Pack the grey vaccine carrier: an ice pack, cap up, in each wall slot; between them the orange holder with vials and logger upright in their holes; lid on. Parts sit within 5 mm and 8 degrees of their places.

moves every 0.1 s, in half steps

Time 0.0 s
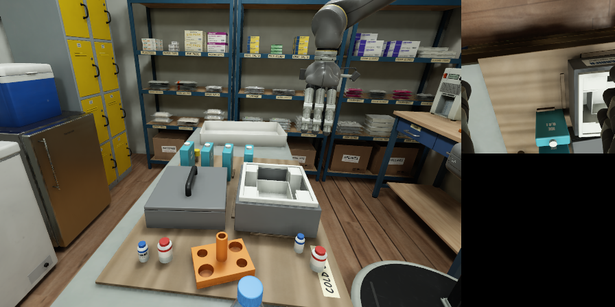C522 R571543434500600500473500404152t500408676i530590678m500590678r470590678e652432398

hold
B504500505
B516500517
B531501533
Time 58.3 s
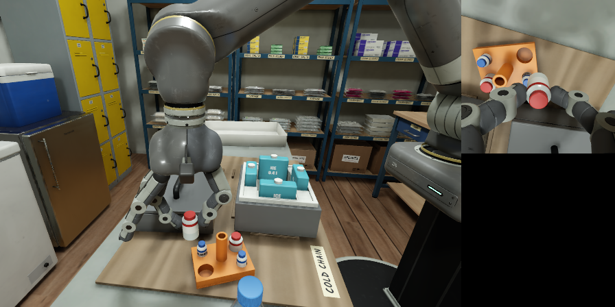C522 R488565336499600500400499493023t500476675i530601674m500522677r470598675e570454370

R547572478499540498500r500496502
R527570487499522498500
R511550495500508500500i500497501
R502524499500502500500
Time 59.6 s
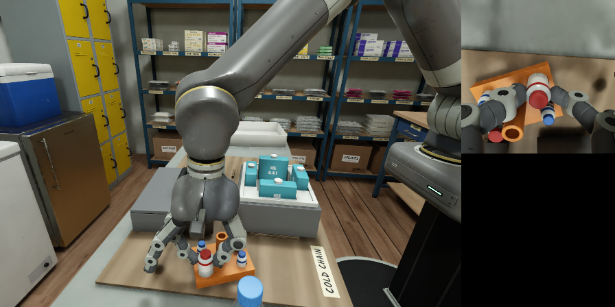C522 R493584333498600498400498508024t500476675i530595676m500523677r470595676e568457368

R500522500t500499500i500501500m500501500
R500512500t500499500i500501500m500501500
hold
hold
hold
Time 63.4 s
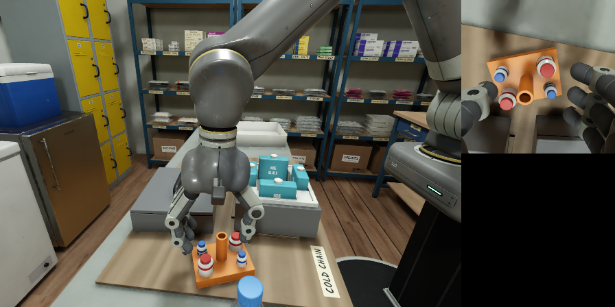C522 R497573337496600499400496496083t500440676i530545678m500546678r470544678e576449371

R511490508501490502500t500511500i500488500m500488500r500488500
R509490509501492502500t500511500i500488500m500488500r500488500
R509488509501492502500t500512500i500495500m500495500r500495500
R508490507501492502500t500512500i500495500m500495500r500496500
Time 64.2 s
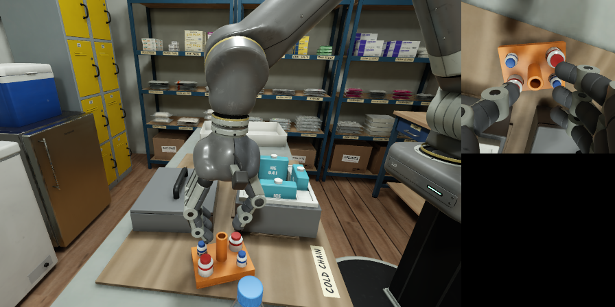C522 R500568341494600499401494484038t500466676i530527678m500527678r470527678e581445374

R504496503501496502500t500502500i500499500m500499500r500499500
R504498503t500506499i500498500m500498500r500498500
R504496503500498500500t500509498i500497499m500497499r500497499
Rt500502500i500501500m500501500r500501500
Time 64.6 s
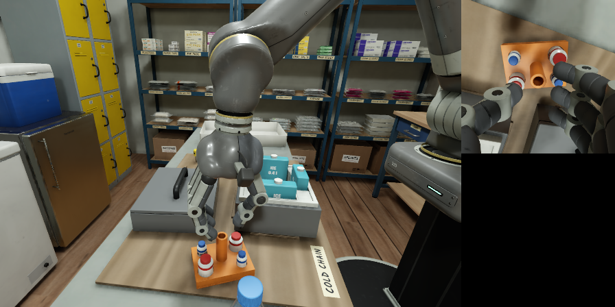C522 R501568341493600499402493482031t500471675i530525678m500525678r470525678e582444374

Rt500500501
hold
hold
R500514500
R500528500i500501500
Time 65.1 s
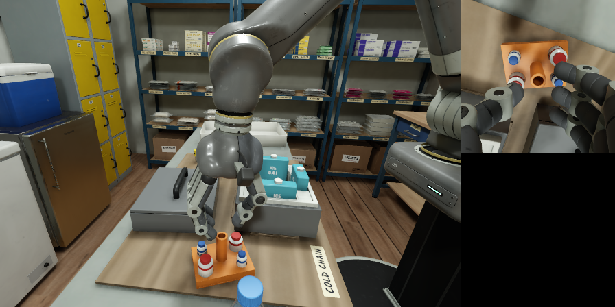C522 R501568341493600499402493482032t500471676i530526678m500526678r470526678e581444374

R500538500
R502538499t500504500i500496500m500496500r500496500
R502532499t500505500
R500524500t500505500i500495500m500495500r500496500
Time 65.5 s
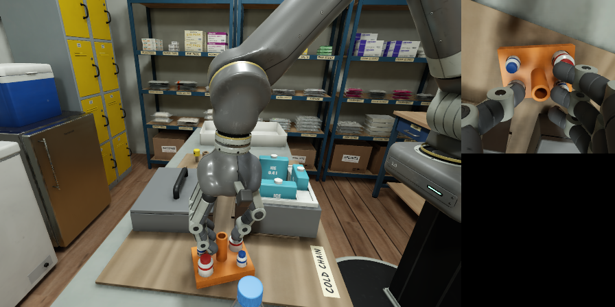C522 R501577341493600499402493482027t500473676i530524678m500524678r470524678e578447373

R500512500t500505500i500495500m500501500r500496500
Rt500505500i500495500r500496500
Rt500505500i500495500r500496500
Rt500505500i500495500r500496500
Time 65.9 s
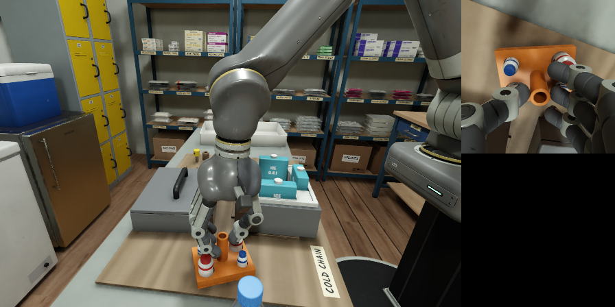C522 R501578341493600499402493482023t500479676i530518678m500525678r470519678e577448373

Rt500500499i500495500r500496500
Rt500499500i500495500r500496500
Ri500495500r500496500
Ri500495500r500496500
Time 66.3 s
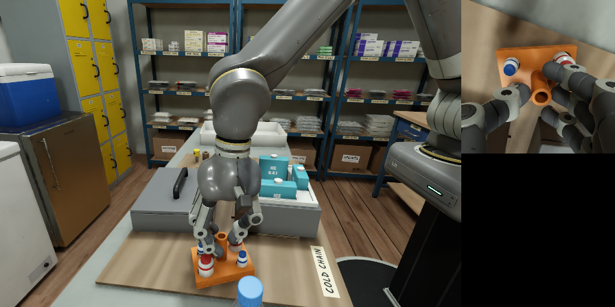C522 R501578341493600499402493482023t500479676i530512678m500525678r470515678e577448373

Ri500495500r500496500
Ri500496500r500495500
Ri500497500r500495500
Rt500501500i500499500r500499500
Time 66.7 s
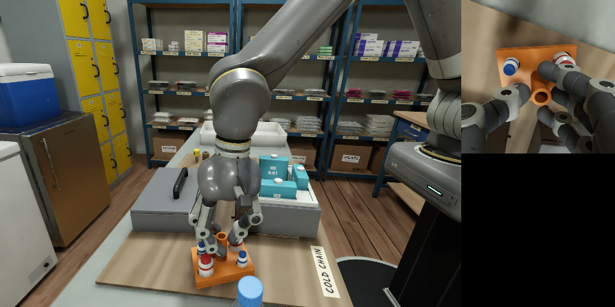C522 R501578341493600499402493482023t500479676i530507678m500525678r470509678e577448373

Rt500506498i500498499m500497499r500499499
Rt500504500i500499500m500497500r500498500
Rt500500501m500495500
Rt500503499i500499500m500498500r500499500
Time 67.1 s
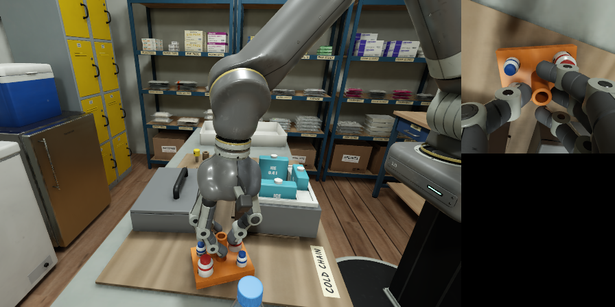C522 R501578341493600499402493482020t500480676i530506678m500524678r470507678e577448373

Rt500509496i500496498m500496498r500497498
R500498500t500513494i500494497m500494497r500495497
R500478500
R500452500t500510496i500496499m500490498r500497499
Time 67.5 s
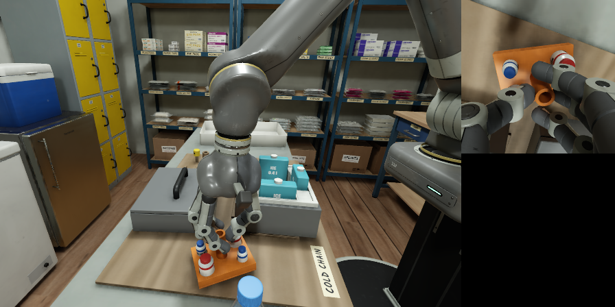C522 R501577341493600499402493482018t500485674i530501676m500526678r470503675e578447373

R501416502t500508497m500488497
R502388504500498500500
R513378518500488500500m500487496
R524382537500474500500r500499500
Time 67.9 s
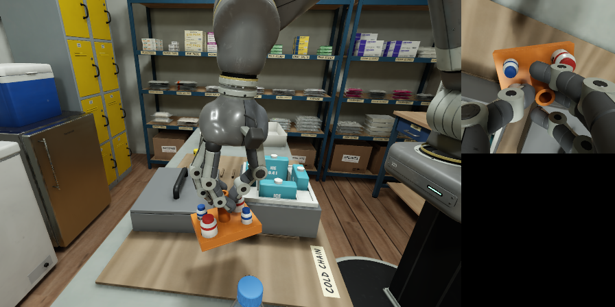C522 R503551344493600498403492475018t500485674i530499675m500526679r470502675e589439376

R539410563500458500500
R553438583500446500500
R557460590499442498500
R556472589497442499500
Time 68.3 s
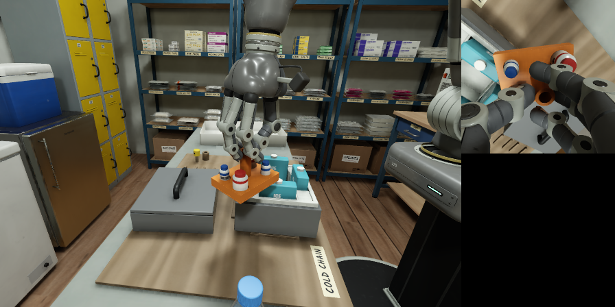C522 R514538362493600494421491439018t500485674i530499675m500526679r470501675e606431383

R557478586500442500500
R558478588500442500500
R558480588499444498500
R555492591499442498500
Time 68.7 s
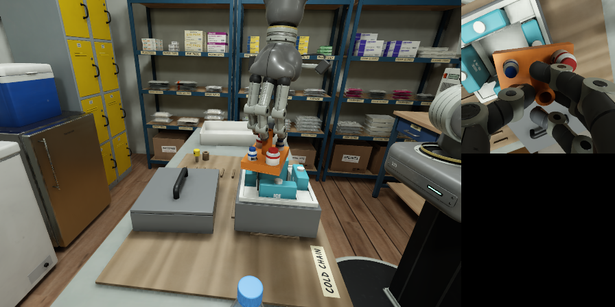C522 R527534381495599491455490411018t500485674i530499675m500526679r470501675e620428384

R555506591500442500500
R544524568499456498500
R524538535501476497500
R508532512
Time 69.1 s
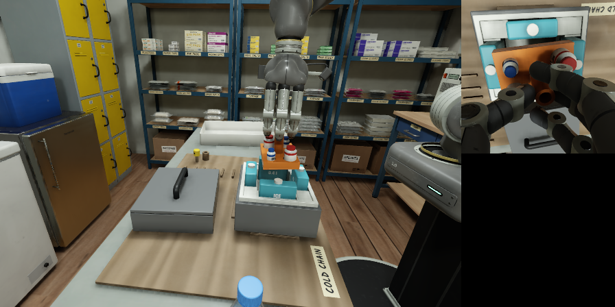C522 R535539393498599489480489403018t500485674i530499675m500526679r470501675e623427385

R502512504502498499500
hold
hold
R500502500496504500500
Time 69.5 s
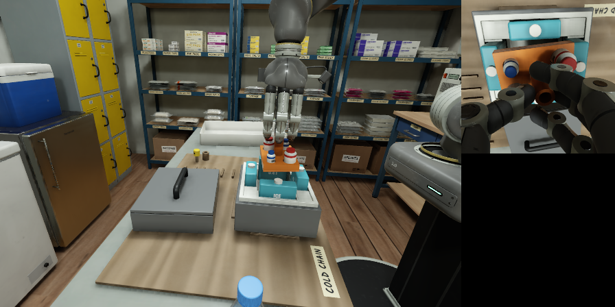C522 R535541393499599490481489402018t500485674i530499675m500526679r470501675e623427386

R501504502491506500500t500507498m500486496
R503508505489508501500
R503510505487508502500
R502514504491504500500
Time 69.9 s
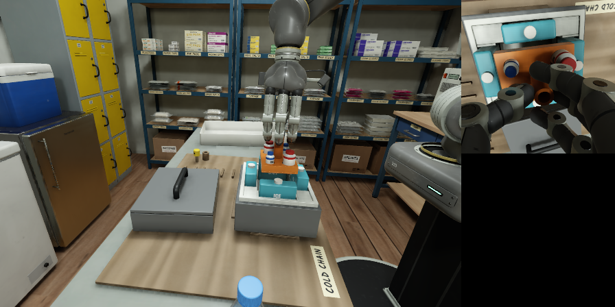C522 R535543394497598481476481405018t500484675i530499675m500525678r470501675e622428387

R501520502496502500500
R500530500
R501538497
R501552497
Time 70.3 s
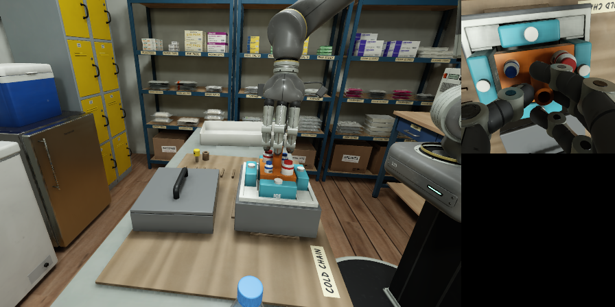C522 R535551394498598480475480405018t500484675i530499675m500525678r470501675e618428389

R499562498
R499562498502500499500
R501556497506500499500
R500540496513500498500
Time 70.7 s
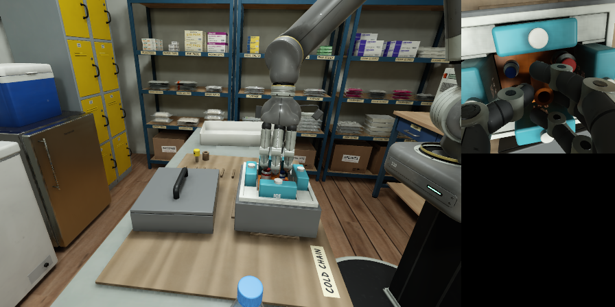C522 R535565393499599484475484405018t500484675i530499675m500525678r470501675e610431392

R500526496520500495500
R499520494524500495500
R497520495522500496500
R499518498514500498500
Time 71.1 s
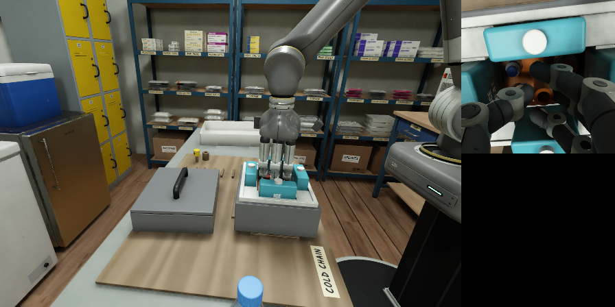C522 R535570392502600499475500403018t500484675i530499675m500525678r470501675e605432390

R500518500506500499500t500507498i500499500m500490497r500499500
R503518501t500502499m500497499r500499500
R500516500t500499500i500501500m500501500r500501500
R498508501t500498499i500503500m500502500r500503500
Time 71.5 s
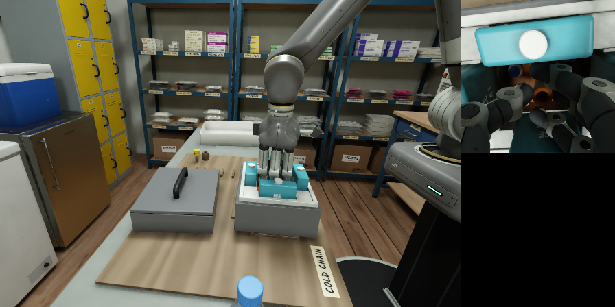C522 R535574392503600501475501403020t500483676i530499675m500526678r470501675e602433390

R500502500t500497499i500505500m500504500r500505500
Rt500496499i500505500m500505500r500505500
Rt500491500i500517501m500507500r500518502
Rt500494501i500518502m500503500r500518503
